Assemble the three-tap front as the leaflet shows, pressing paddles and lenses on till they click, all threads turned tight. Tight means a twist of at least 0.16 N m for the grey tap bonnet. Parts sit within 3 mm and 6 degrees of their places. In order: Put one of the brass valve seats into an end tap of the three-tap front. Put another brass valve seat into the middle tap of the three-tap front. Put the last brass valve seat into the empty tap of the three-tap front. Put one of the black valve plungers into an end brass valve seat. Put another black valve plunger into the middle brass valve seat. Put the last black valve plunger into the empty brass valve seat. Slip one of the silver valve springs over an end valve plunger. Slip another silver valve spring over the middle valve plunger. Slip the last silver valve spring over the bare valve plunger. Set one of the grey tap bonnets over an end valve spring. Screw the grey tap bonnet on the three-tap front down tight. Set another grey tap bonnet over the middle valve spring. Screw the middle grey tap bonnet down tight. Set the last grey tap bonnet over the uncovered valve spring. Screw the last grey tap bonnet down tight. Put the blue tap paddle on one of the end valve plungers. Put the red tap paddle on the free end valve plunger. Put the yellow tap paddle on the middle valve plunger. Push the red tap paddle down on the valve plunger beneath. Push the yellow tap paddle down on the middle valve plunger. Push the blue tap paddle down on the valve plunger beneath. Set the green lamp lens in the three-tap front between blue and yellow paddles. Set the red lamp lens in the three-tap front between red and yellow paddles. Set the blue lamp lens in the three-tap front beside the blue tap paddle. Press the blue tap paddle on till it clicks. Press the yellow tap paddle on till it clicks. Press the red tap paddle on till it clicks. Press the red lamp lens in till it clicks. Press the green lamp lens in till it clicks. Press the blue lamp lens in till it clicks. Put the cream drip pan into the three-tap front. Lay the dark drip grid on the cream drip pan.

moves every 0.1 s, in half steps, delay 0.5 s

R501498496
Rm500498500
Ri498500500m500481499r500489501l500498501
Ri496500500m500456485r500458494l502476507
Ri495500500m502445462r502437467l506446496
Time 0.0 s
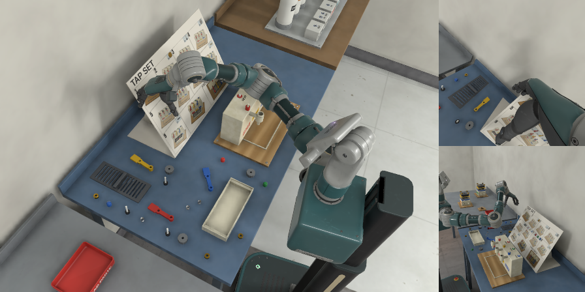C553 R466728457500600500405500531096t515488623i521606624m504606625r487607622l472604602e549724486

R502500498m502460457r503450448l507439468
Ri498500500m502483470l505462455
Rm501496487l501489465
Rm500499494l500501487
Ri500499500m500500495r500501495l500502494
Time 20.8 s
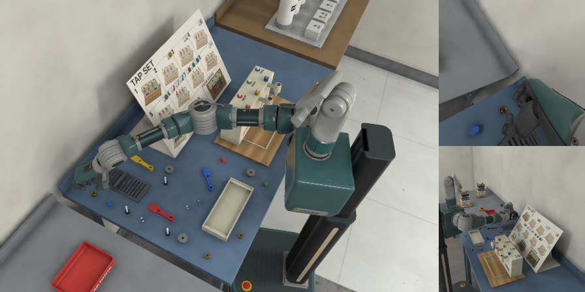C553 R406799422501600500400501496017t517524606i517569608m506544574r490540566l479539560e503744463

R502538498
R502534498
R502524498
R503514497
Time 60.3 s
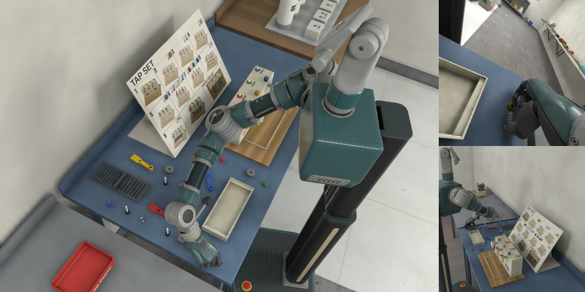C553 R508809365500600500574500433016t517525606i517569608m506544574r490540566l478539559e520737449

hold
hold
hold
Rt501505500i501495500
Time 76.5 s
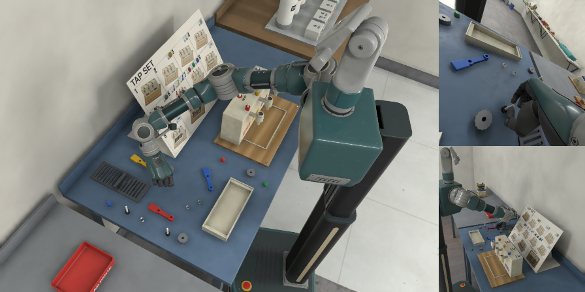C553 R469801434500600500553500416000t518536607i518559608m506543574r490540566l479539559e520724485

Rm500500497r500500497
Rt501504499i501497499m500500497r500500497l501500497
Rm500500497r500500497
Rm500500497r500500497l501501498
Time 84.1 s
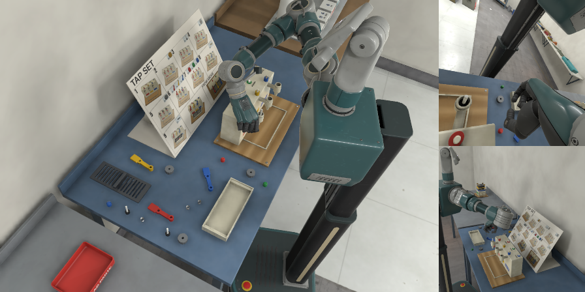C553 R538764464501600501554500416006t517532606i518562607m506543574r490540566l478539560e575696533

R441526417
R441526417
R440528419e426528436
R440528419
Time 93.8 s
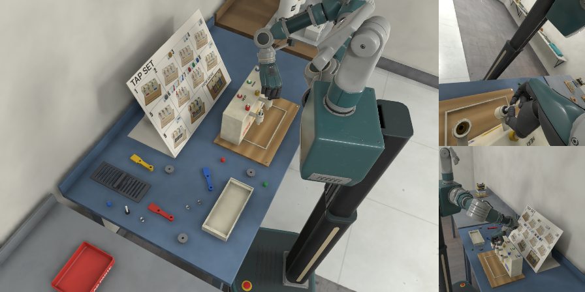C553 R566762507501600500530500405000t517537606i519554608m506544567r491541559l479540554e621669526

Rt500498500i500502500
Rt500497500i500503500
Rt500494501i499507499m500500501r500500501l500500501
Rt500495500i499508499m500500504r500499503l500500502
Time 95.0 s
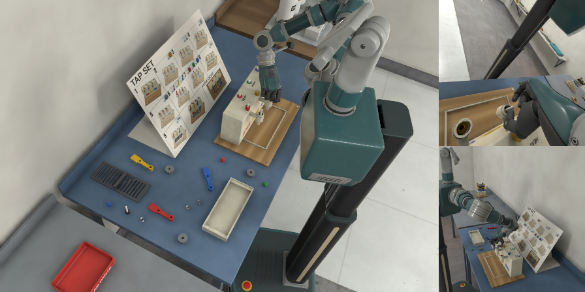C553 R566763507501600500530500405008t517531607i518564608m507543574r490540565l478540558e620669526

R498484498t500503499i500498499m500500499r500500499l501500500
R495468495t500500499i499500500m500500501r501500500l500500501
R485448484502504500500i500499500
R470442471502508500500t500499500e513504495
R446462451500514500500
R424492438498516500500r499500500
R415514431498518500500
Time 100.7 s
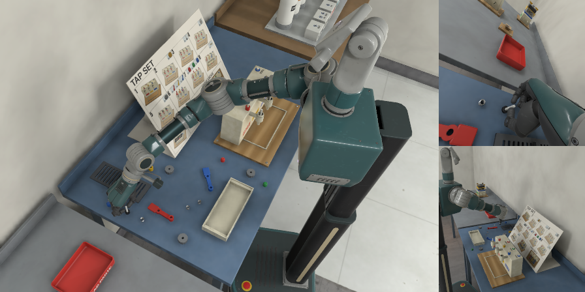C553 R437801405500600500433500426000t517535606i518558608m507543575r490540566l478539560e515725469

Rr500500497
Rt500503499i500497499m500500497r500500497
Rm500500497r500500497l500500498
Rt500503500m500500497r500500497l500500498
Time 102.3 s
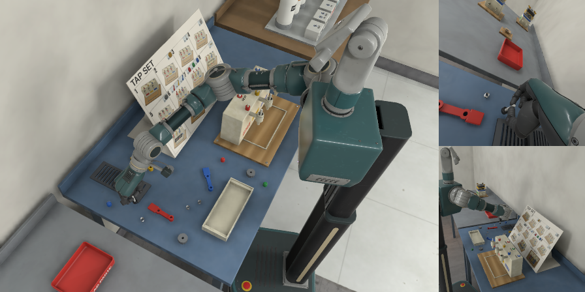C553 R446792412500600500433500425000t517537606i519553608m507544567r490541560l478540554e518721485

R581460568498490498500
R581460568500490498500
R581460570500490498500
R581460570500490498500
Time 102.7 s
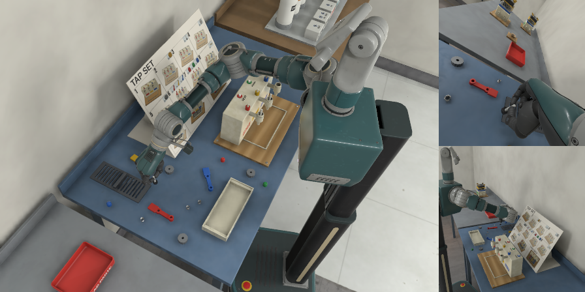C553 R465783429500600501438500422000t517537606i519553608m507544567r490541560l478540554e534714510

R581460570500490498500
R581460568500490498500
R581460568500490498500
R581460568500490498500
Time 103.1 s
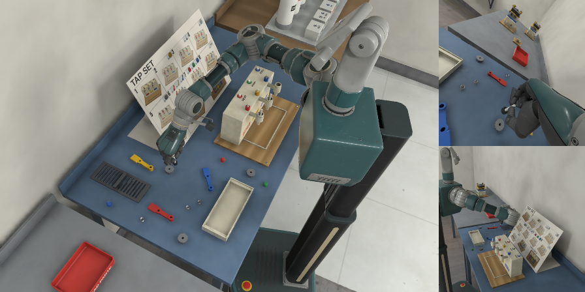C553 R479775442499600500443500418000t517537606i519553608m507544567r490541560l478540554e546708521

R581460570498490500500
R579460569498490500500
R579460569500490498500
R579460569500490498500
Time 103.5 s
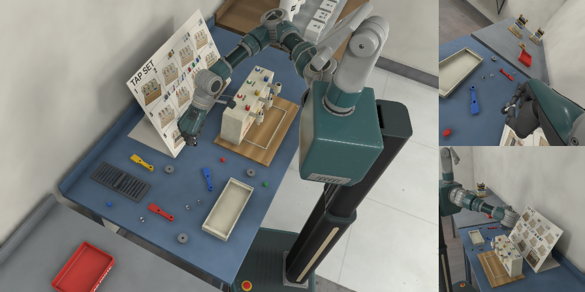C553 R499766459500600500449500414000t517537606i519553608m507544567r490541560l478540554e571696533

R579460569500492500500e609454480
R581460568500492500500
R581460568500490498500
R581460570500490498500
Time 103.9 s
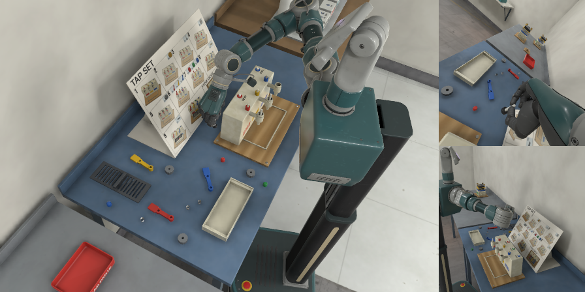C553 R514758472500600500455500411000t517537606i519553608m507544567r490541560l478540554e589687535

R578460571500490498500
R579460569500490498500
R579460569500492498500e567486458
R578460571500492498500e556492461
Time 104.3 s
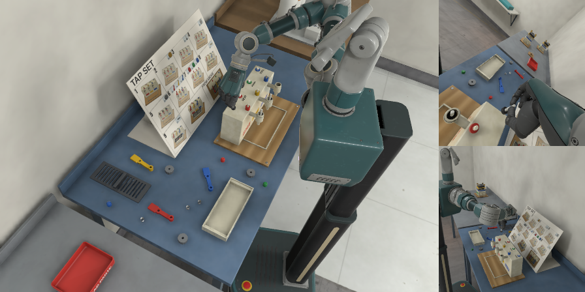C553 R531750487499600500460500408000t517537606i519553608m507544567r490541560l478540554e612677530

R578462571500492498500
R580466572500492498500
R578478571500492498500
R564518560500492498500
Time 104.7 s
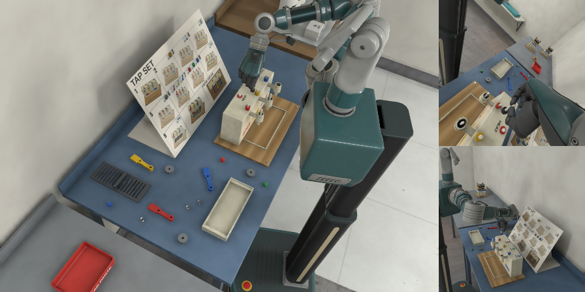C553 R550740504500600500468500405000t517537606i519553608m507544567r490541560l478540554e633669519

R549560546500492498500
R527580527
R508578510503496497500
R498558500502498498500
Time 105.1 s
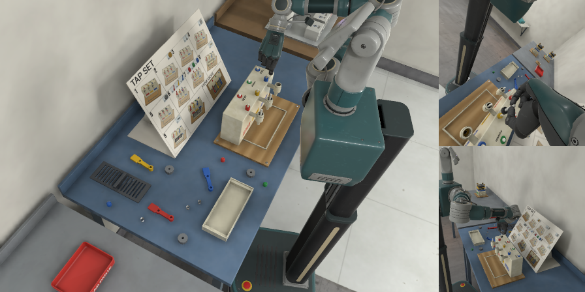C553 R567733519499600500473500404000t517537606i519553608m507544567r490541560l478540554e642667511

R497536497
R498516498
hold
hold
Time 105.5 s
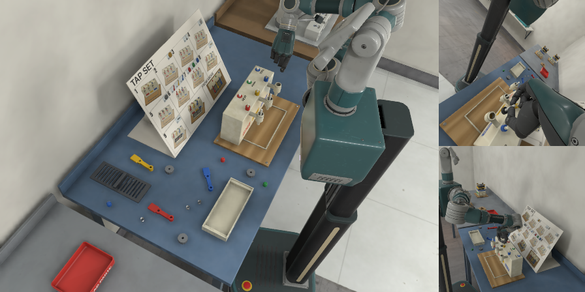C553 R576745527500600499477499403000t517537606i519553608m507544567r490541560l478540554e641670513

R498498498
hold
hold
R497500497
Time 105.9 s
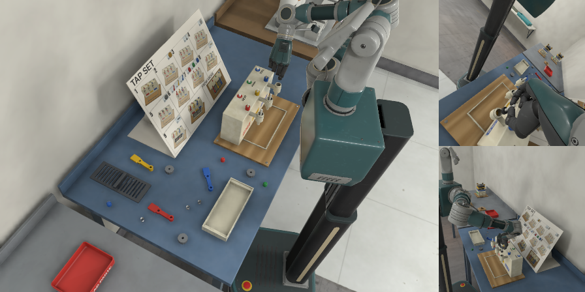C553 R576752527500600500478500402000t517537606i519553608m507544567r490541560l478540554e640671514

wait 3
R498506498
R499516496
R499520496
R498520498
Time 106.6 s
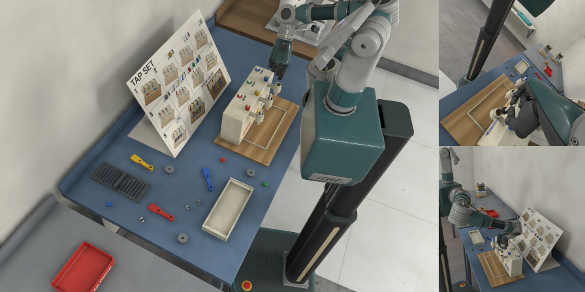C553 R576752527500600500478500402000t517537606i519553608m507544567r490541560l478540554e640671514

R498520498
R500520498
R500518498
R498518498
R498520498
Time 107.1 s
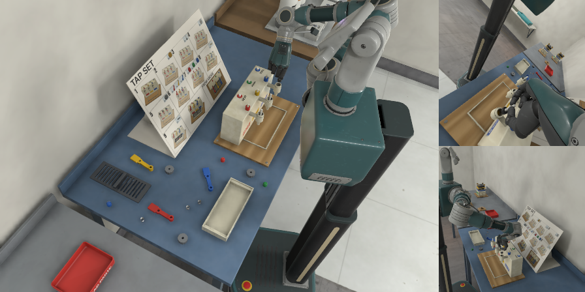C553 R576755527500600500478500402000t517537606i519553608m507544567r490541560l478540554e639671515

R498520498
R500516498
R498512498t501502499r500501499
Rt500501500i500499500r500501500
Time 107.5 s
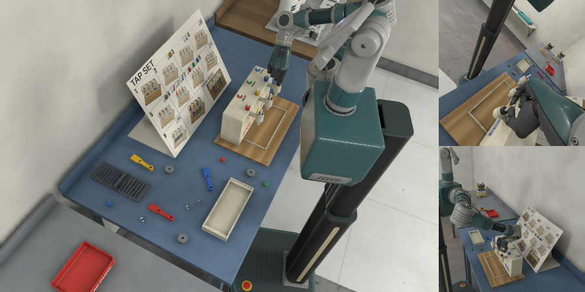C553 R576759527500600500478500402000t517537606i519553608m507544567r490541560l478540554e638672516

Rt500499500i500501500r500499500
Rt500498500r500499500
Rt500498500i500502500
Rt500497500i500503500
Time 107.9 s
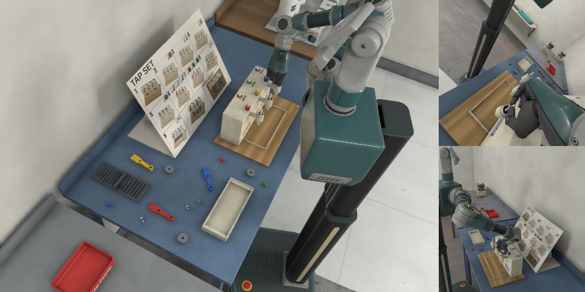C553 R576763527500600500478500402000t517537606i519553608m507544567r490541560l478540554e637673517

Rt500494501i499507500m500500501r500500501l500500501
Rt500495500i499508499m500499504r500500503l501499502
Rt500498500m500499505r500500504l501498503
Rm499500505r500500504l501498503
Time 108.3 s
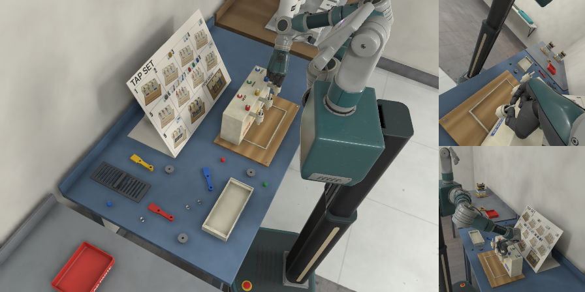C553 R576764527500600500478500402000t517535606i519554608m507544567r490540559l478540554e637673517

Rm499500504
Rr500500502l500500502
Rr500500502
hold
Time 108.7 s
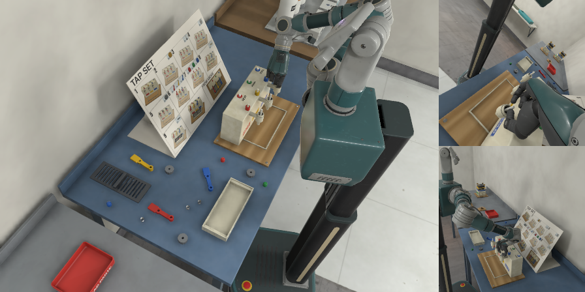C553 R576764527500600500478500402007t517530607i518561608m507544568r490540561l478540555e637673517

Rl500501501
R500496498t500498500i499502500
R500484498
R498466498t500498500
R498442498500494500500
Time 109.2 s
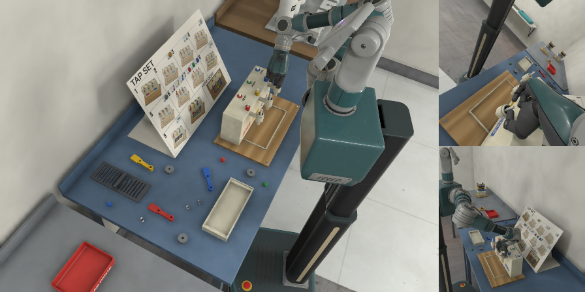C553 R576764527500600500478500402008t517530606i518564607m506543574r490540565l479538559e637673517

R497422495500488500500
R487410483500484500500
R475414466500480498500
R458452441500478498500
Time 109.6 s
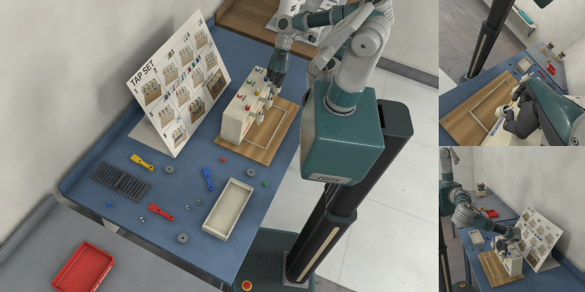C553 R576760527500600500478500402011t517528606i517566608m506543574r490540566l479539560e638672516

R442496421500476500500e465514529
R436524412498476500500e454522539
R436536412498476500500
R438540412500474500500
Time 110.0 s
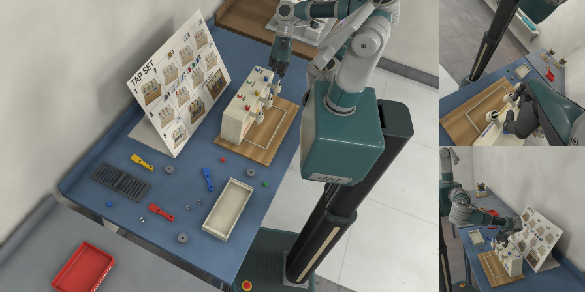C553 R574745525500600500487500401012t517528606i517566608m506543574r490540566l479539560e640670514

R438540412500474500500
R438540412500474502500
R440540413500474502500
R440540413500472502500
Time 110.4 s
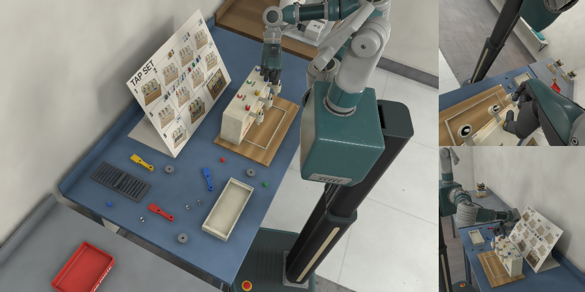C553 R561745506501600500507500400012t517528606i517566608m506543574r490540566l479539560e631672521

R440540413500472500500
R440540413500472500500
R442538413500472502500
R442538413500472502500
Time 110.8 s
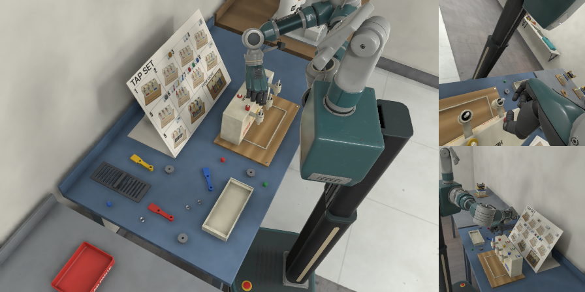C553 R550753491501600501524500403012t517528606i517566608m506543574r490540566l479539560e616677529

R442540413500472500500e368546476
R442540413500472500500
R440538413500474502500
R444540411498474502500
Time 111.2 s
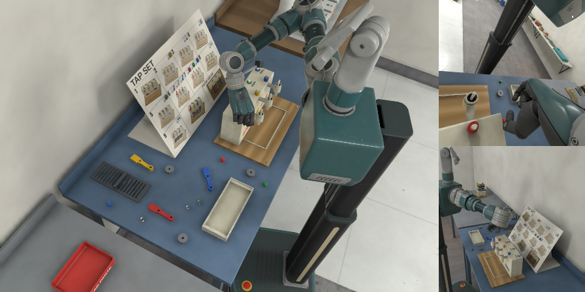C553 R537762473501600501543500410012t517528606i517566608m506543574r490540566l479539560e589687535

R444538411500474502500
R442538413500474502500
R442540413500474502500e407534413
R444540413500476500500e415530407
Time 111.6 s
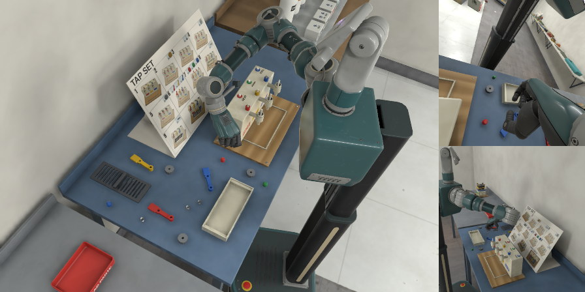C553 R522772452501600501563500422012t517528606i517566608m506543574r490540566l479539560e553701526

R442538413500478500500e424530401
R444540413500478502500e434530395
R445544418500478502500e444528393
R454548432500484502500
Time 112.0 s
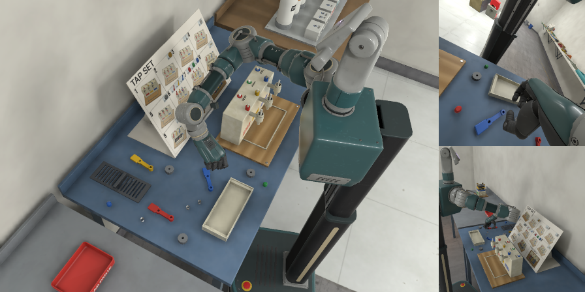C553 R509780434501600500576500436012t517528606i517566608m506543574r490540566l479539560e532710510

R467548447500488502500
R482540469
R493530486
hold
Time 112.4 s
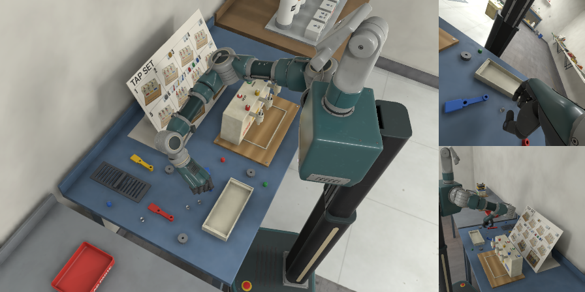C553 R498788418501600501585500447012t517528606i517566608m506543574r490540566l479539560e520715493

R500504498
hold
hold
hold
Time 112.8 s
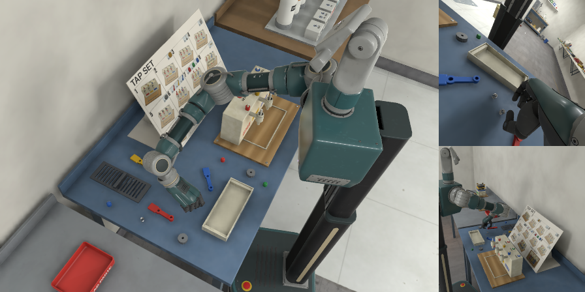C553 R491797409501600501589500454012t517528606i517566608m506543574r490540566l479539560e514720476

hold
R504498499
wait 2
R502500498
hold
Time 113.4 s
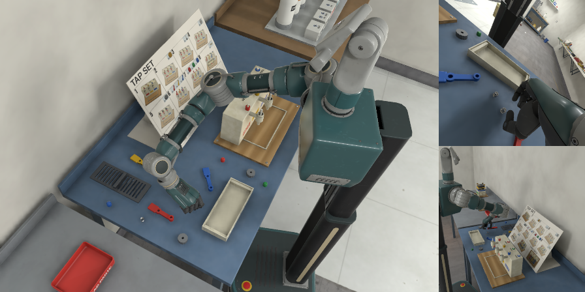C553 R491799409500600500589500454012t517528606i517566608m506543574r490540566l479539560e514721475

hold
R500510498
R498522498
R498528498502500500500
R498526498
R500526498
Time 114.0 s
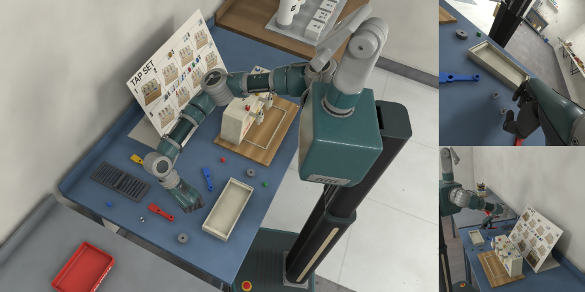C553 R492799409500600500589500454012t517528606i517566608m506543574r490540566l479539560e514721476

R502524498
R502520498
R500514498
R500508498
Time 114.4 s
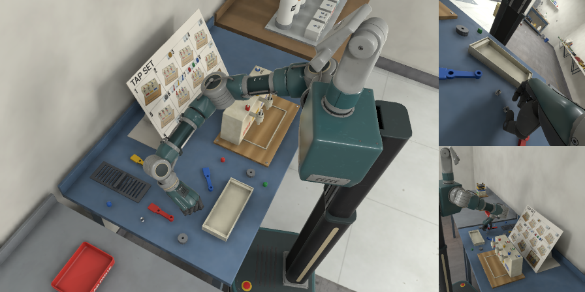C553 R491803409500600501589500454012t517528606i517566608m506543574r490540566l479539560e514723474

hold
hold
Rt500503500i500497500
Rt500505500i500495500
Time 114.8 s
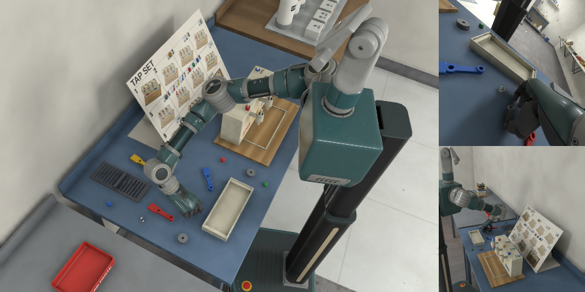C553 R491808409500600501589500454012t517528606i517566608m506543574r490540566l479539560e515726471

hold
Ri501495500
Ri501495500
Rt500501500i501495500
Rt500502500i500495500
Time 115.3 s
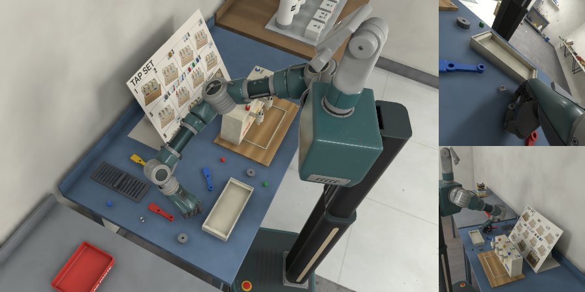C553 R491809409500600501589500454011t517529606i517566608m506543574r490540566l479539560e515726471

Rt500500499i500499499
Rt500502498i500498498m500500498r500500498l500500498
Rm500500497r500500497
Rt501503499i501497499l501500497
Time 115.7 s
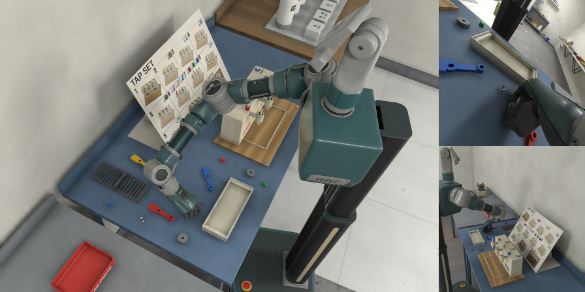C553 R491809409500600501589500454003t517533606i518560608m506543574r490540566l479539560e515726471

Rm500500497r500500497
Ri500496499m500500497r500500497l501501498
Rm500500497l500500498
Rm500500497r500501498l500500498
